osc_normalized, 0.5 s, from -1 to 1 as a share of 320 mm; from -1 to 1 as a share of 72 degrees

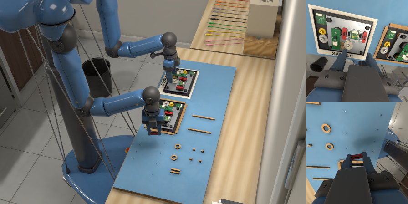R 395 -171 92, 0 -1 -100, -97 -26 1, 35. L 372 202 105, 2 -1 -100, 0 -100 1, 60. Base. Camera 821 -1246 1400, -26 67 -70, 95 30 -7

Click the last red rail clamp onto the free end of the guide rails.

[0.046, 0.273, -0.044, -0.001, -0.001, -0.188, 1.00, 0.000, 0.022, 0.000, 0.000, 0.000, 0.000, -0.27, 0.000, 0.000, 0.000]
